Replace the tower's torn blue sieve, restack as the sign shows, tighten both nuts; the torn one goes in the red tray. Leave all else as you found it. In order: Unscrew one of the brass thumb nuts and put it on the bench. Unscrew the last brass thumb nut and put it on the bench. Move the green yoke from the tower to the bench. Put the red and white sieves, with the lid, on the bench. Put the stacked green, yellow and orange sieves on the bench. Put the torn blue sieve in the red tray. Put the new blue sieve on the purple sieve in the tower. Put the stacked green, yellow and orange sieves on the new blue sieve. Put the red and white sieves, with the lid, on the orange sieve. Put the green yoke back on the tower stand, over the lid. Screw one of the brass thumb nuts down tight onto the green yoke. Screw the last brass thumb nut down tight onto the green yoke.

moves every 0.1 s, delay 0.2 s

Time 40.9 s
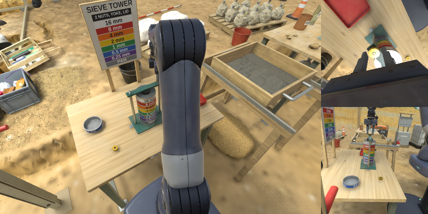C549 R496628408500600500513500401040e508541329

R500499500
hold
hold
hold
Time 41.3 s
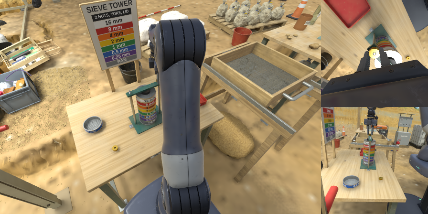C549 R496628408500600500513500401027e508541329

hold
R500499499500477500500
R500499499500454500500
R500499499500447500500
R500499499499447500500
R500499499499446500500
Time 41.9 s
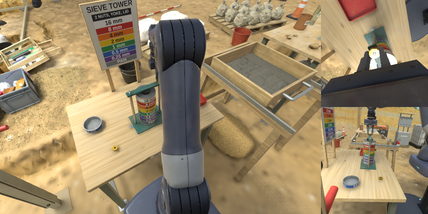C549 R496628408500600500555500416027e508541329

R500499499499447500500
R500499499499445500500
R500499499499445500500
R500499499499446500500
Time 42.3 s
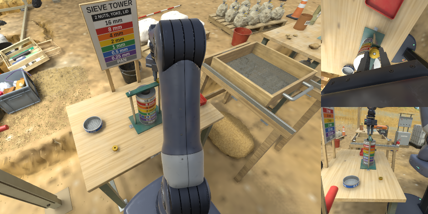C549 R496628408500600500598500482027e508541329

R500499499499446500500
R500499499499445500500
R499499499499446501500
R499499499499446501500
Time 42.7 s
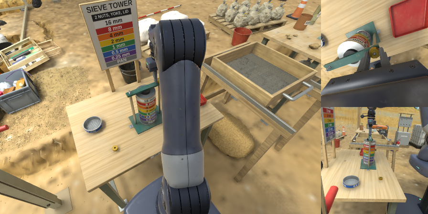C549 R496628408500600500580499560027e508541329

R499499499499445501500
R499500499499445501500
R499500499499445501500
R499500499499445501500
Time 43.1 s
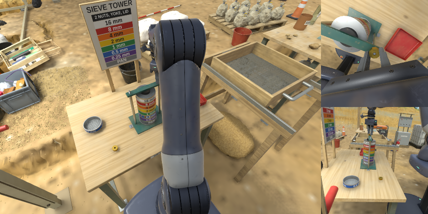C549 R496628408501600500511500599027e508541329

R499500499499446501500
R499500498499445500500
R499500498499446500500
R499500498499446500500
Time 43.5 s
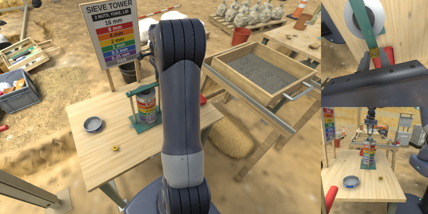C549 R496628408500600501434500575027e508541329

R499500498499449500500
R499500498499468500500
R500500498499489500500
hold
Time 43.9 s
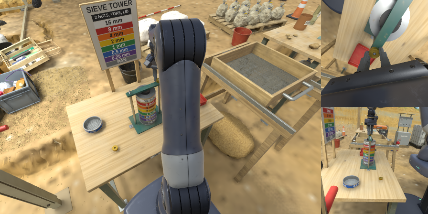C549 R496628408500600501401500510027e508541329

hold
R500500498499506500510
R500500498499515500508
R500500499499531500500
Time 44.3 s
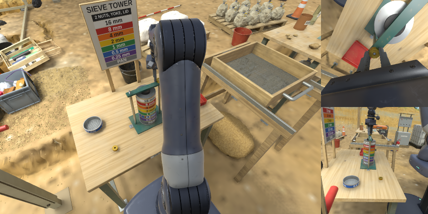C549 R496628408500600501400500507027e508541329

R500499499500547500500
R500499499500553500500
R500499499500554500500
R501500499500554499500
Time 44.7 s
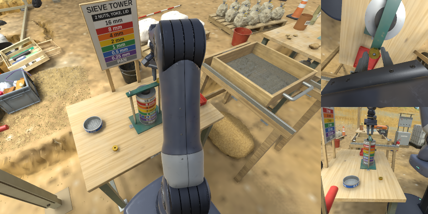C549 R496628408500600500418500558035e508541329

R501500499500556499500
R500500499500555500500
R500499500501554500500
R501499500500555500500
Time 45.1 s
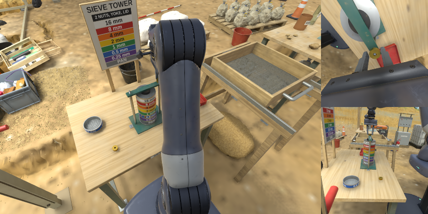C549 R496628408500600500487500599035e508541329

R501499499500554500500
R501500499500554499500
R500500499500554499500
R500500499501555500500
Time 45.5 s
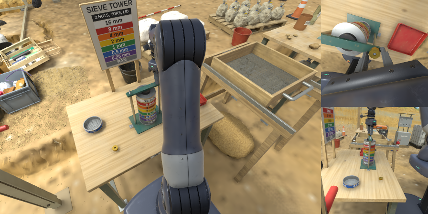C549 R496628408500600500564500577035e508541329

R500499499501554500500
R500499499500555500500
R500499500500554500500
R501499500500554500500
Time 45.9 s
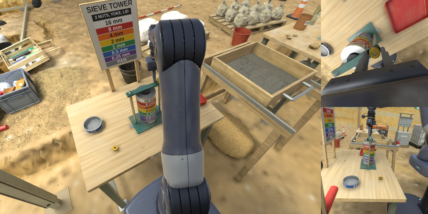C549 R496628408500600500600500504035e508541329

R501499499500555500500
R500500499501555500500
R500500499501554499500
R500499499500554500500
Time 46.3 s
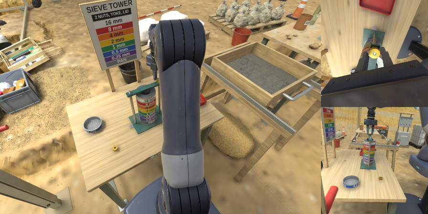C549 R496628408500600500570500429035e508541329

R501499499500554500500
R501500499500555500500
R500500499500555500500
R500499500501555499500
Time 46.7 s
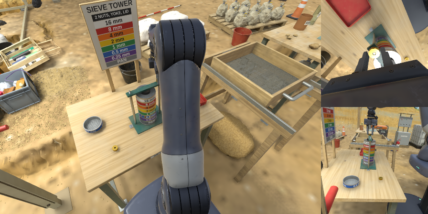C549 R496628408500600500496500400035e508541329

R501499500501550499465
R500499499500526500500
R500500499500497500500
R500499498500471500500
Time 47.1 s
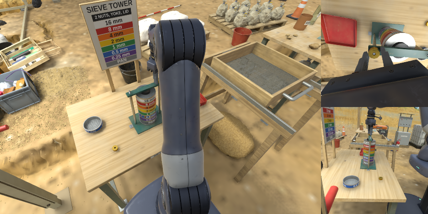C549 R496628408500600500429500430030e508541329

R500499499500453501500
R500500499499446501500
R500500499499446500500
R500500499499446500500
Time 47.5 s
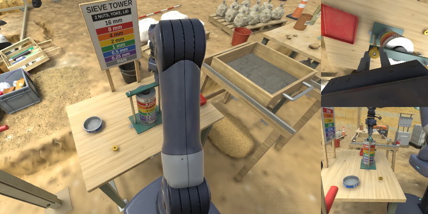C549 R496628408500600500471500404027e508541329

R500500499499446500500
R500500499499446501500
R500500499499446501500
R500500499499445500500
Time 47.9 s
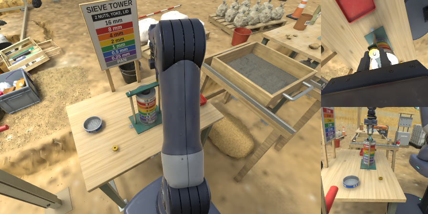C549 R496628408500600501551500414027e508541329

R500500499499445500500
R500500499499445500500
R500500499499446500500
R500500499499446500500
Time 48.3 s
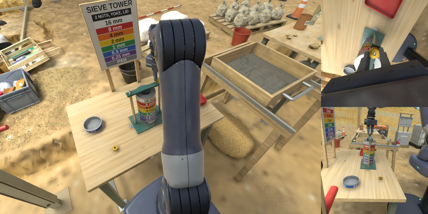C549 R496628408500600500598500479027e508541329

R500500499499445500500
R500500499499445500500
R500500499500446500500
R499500499500446500500
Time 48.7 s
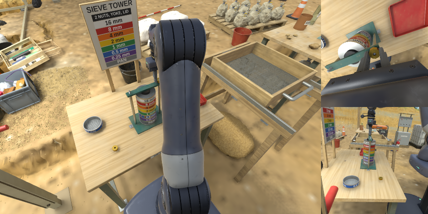C549 R496628408500600500581500559027e508541329

R499500499499445501500
R499500499499446501500
R499500499499445500500
R499500499499445500500
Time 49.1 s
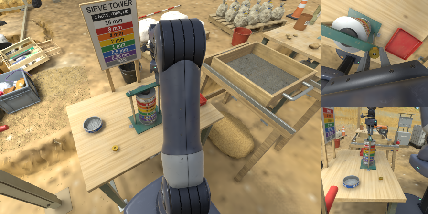C549 R496628408500600500512500599027e508541329

R499500499499445501500
R499500499499446501500
R500500499499445501500
R500500498499445500500
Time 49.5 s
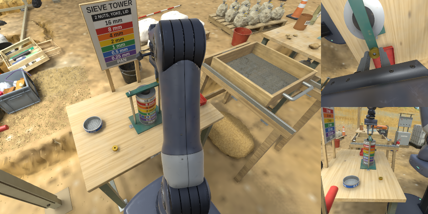C549 R496628408500600500435500576027e508541329

R500500498499450500500
R499500498499468500500
hold
hold
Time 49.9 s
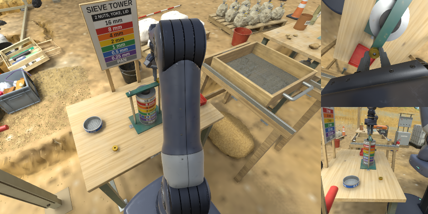C549 R496628408500600500401500510027e508541329

hold
R500500498499506500510
R500500498499515500508
R500500498500531500500
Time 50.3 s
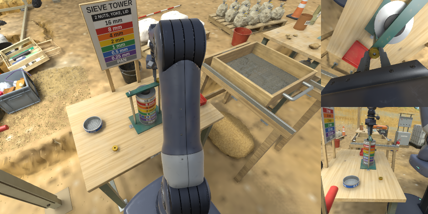C549 R496628408500600500400500509027e508541329

R500500500500546500500
R500499500500554500500
R501499499500555500500
R501499499500556500500
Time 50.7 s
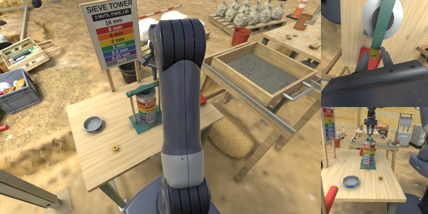C549 R496628408500600500424500565035e508541329

R500500499500555499500
R500500500500555499500
R500499499501554500500
R501499499501555500500
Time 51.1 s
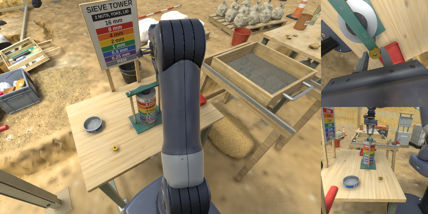C549 R496628408500600500497500600035e508541329

R501499499500554500500
R501500500500555500500
R500500500500554500500
R500499499500554500500
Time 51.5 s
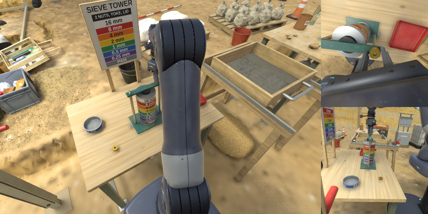C549 R496628408500600500572500569035e508541329

R500499499500554500500
R501499499500555500500
R501500499500555499500
R500500499500554499500
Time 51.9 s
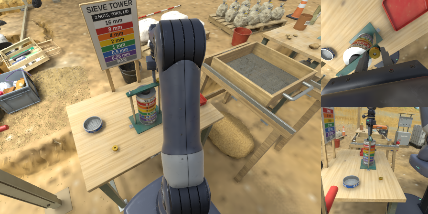C549 R496628408500600500600500494035e508541329

R500500499501555500500
R500499500501555500500
R501499499500555500500
R500500499500555500500
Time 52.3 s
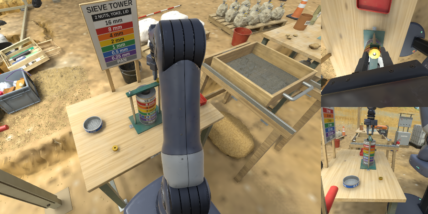C549 R496628408500600500563500422035e508541329

R500499499500555500500
R500499499500554500500
R501499500501555499500
R501500500501555499500
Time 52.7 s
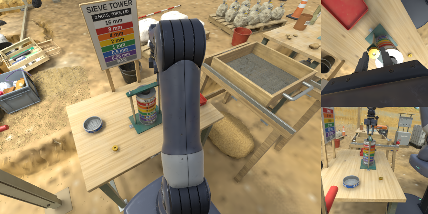C549 R496628408500600499485499401035e508541329

R500500499500550500465
hold
R500499499500498500500
R500499499500471500500
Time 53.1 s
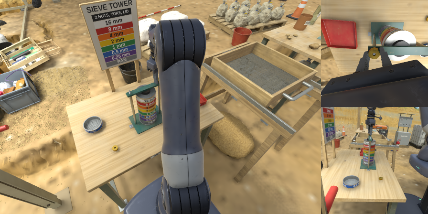C549 R496628408500600500428500430027e508541329

R500499499500453500500
R500499499500445500500
R500499499500445500500
R500499499500446501500
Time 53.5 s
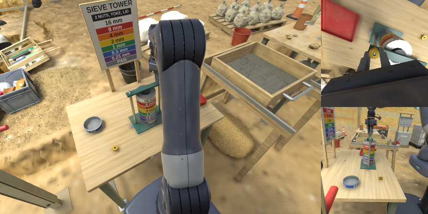C549 R496628408500600500481500402027e508541329

R500499499500445501500
R500499499499446500500
R500499499499445500500
R500499499499445500500
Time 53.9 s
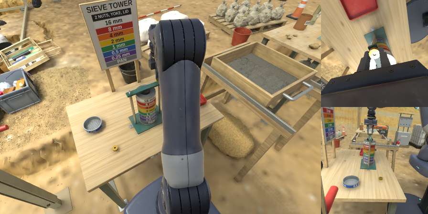C549 R496628408500600500559500419027e508541329

R500499499499445500500
R500499499499446500500
R500500499499446500500
R500500499499445500500
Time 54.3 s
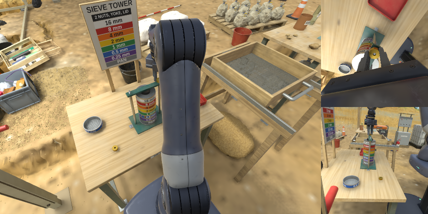C549 R496628408500600501599500489027e508541329

R500500499499445500500
R500500499499446500500
R500500499499444500500
R499500499499446500500
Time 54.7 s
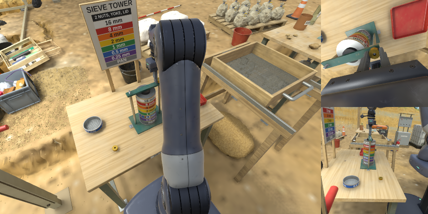C549 R496628408500600500575500567027e508541329

R499500499499446500500
R499500499499445501500
R499500499499445501500
R499500499499445501500
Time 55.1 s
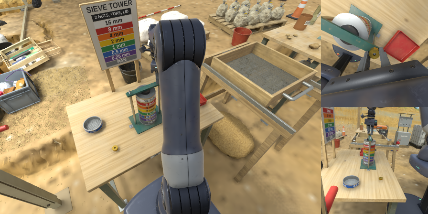C549 R496628408500600500502500600027e508541329

R499500499499446501500
R499500499499446501500
R499500499499446500500
R499500498499445500500
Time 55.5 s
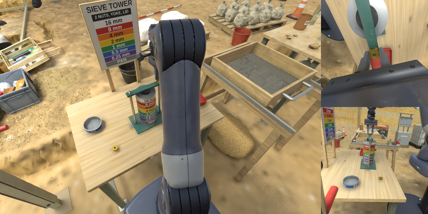C549 R496628408500600500428500569027e508541329

R500500498499449500500
R500500498499468500500
hold
hold
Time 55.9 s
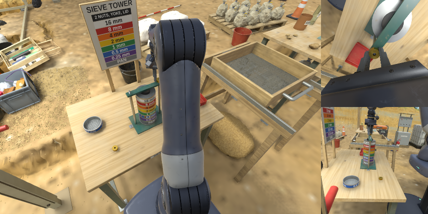C549 R496628408500600501400500507027e508541329

hold
R500500498499506500510
R500500498499515500508
R500500499500531500500
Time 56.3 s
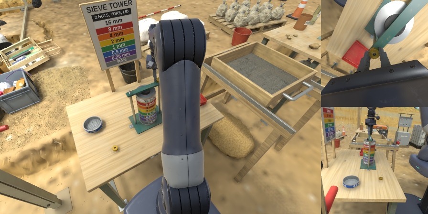C549 R496628408500600500400500509028e508541329

R500499500500547500500
R500499499500554500500
R501500499500554500500
R501500499500555500500
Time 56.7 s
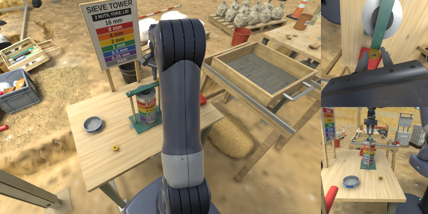C549 R496628408500600500424500565035e508541329

R500499499500556500500
R500499499500556499500
R500499499500555499500
R501500500500554500500
